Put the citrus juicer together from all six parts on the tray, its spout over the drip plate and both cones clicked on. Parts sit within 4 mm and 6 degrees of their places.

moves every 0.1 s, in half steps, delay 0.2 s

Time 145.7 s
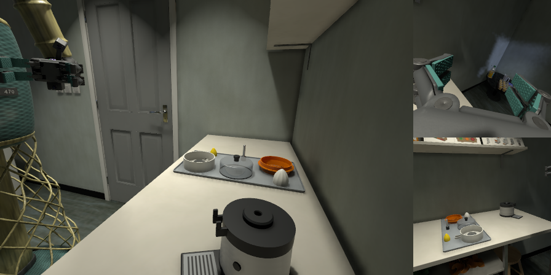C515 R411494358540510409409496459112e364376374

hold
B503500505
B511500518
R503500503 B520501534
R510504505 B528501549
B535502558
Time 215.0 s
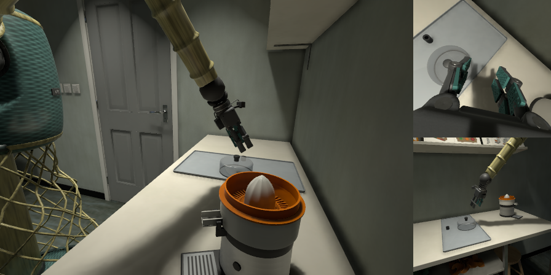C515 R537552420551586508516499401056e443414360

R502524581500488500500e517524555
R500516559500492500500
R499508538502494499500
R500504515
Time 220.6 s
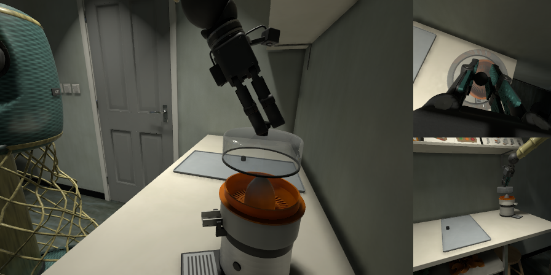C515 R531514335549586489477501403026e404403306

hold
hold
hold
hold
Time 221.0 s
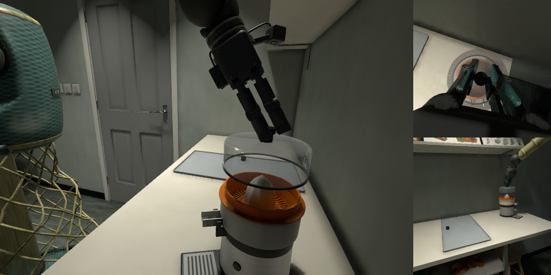C515 R530515329549586487474500403026e403404304

hold
R499514503
R499528504
R499538504
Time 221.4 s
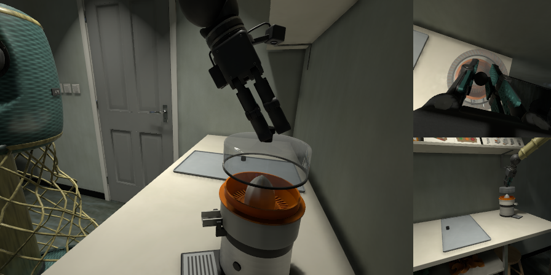C515 R530515329549586487474500403026e403403304

R499540503
R498534501
R498526501500500500500
R499520503
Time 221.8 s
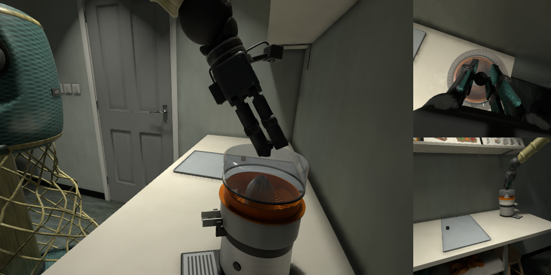C515 R530523330549586487474500403026e407406306

R499520503
R499510503
hold
hold
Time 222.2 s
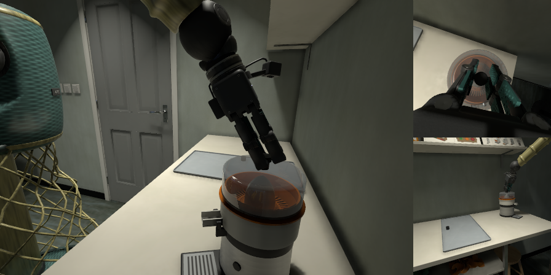C515 R530529330549586487474500403026e410407307

R499498503
hold
hold
R499498503
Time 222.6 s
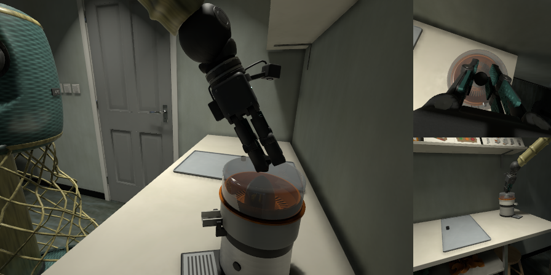C515 R530529330549586487474500403026e410407307

hold
hold
R499498503500500500524
hold
hold
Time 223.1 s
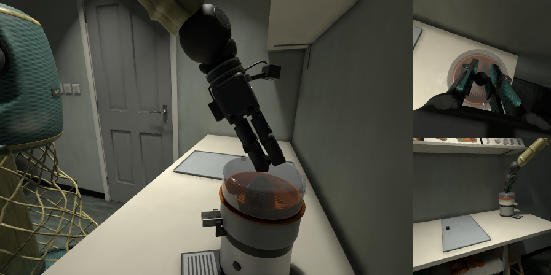C515 R530529330549586487474500403026e410407307

hold
R498496501500500500540
R498484501500500500540
R497466503500500500540
